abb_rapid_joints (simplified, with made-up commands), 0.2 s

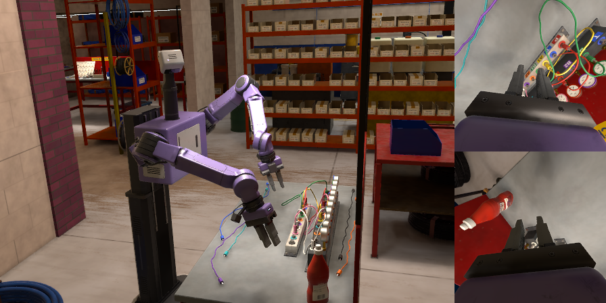R joints 124 49 34 75 -52 -53 -52, 658 -426 156, 42 0 -91, -89 20 -41, 27. L joints 133 9 43 103 -52 -59 33, 512 61 150, 28 9 -96, 79 55 28, 27. Torso joints 677. Base. Camera 1113 -1666 859, -42 86 -29, 91 42 -5
T_ROB_R: MoveAbsJ [123.6,49.1,34.2,75.0,-51.9,-53.0,-51.7], v10, fine, tool0;
T_ROB_R: g_MoveTo 27.2;
T_ROB_L: MoveAbsJ [132.9,9.2,42.7,103.4,-52.3,-59.4,33.5], v10, fine, tool0;
T_ROB_L: g_MoveTo 27.2;
Set_torso [676.7];
Set_base [0.0,0.0,0.0];

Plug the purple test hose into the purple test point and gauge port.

T_ROB_R: MoveAbsJ [128.5,52.6,28.8,84.6,-63.6,-53.1,-52.4], v200, fine, tool0;
T_ROB_L: MoveAbsJ [132.1,9.1,41.9,104.9,-49.4,-66.0,28.1], v150, fine, tool0;
Set_base [0.2,0.0,0.0];
